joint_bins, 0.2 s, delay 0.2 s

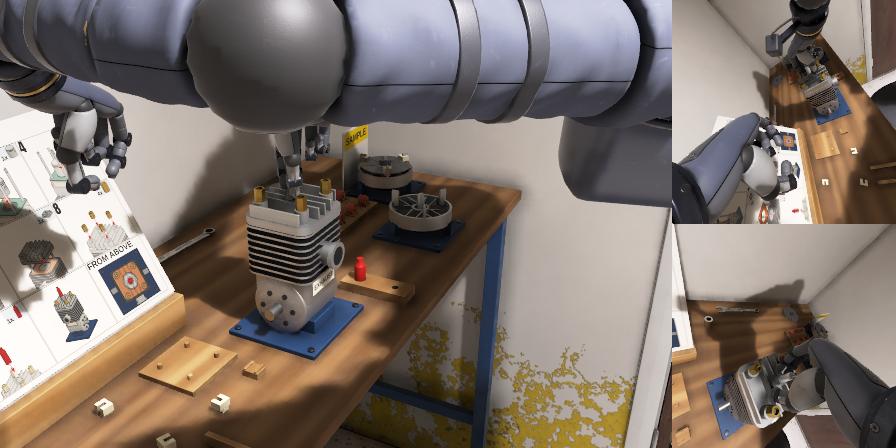R joints 102 3 -111 98 86 -103 158, 468 -24 1017, 0 0 -100, 39 -92 0, 23, tips 15 27 125, 23 66 125, 6 66 125, -10 41 63, -21 40 56. L joints 98 43 -99 69 130 -73 -68, 599 211 1093, 0 0 -100, -2 100 0, 12, tips 17 -28 106, 17 -67 108, 7 -43 74, -10 -40 66, -22 -39 59. Torso joints 754. Base. Camera 176 841 1380, 24 -88 -42, -97 -25 -1

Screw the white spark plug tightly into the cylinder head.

136 148 120 161 87 164 70 63 128 128 128 128 128 128 128 128 128 128 128 129 128 128 129 128 127 128 127 128 127 127 34 128 128 128 128 128 128 128 128 128 128 128 128 128 128 128 128 128 128 128
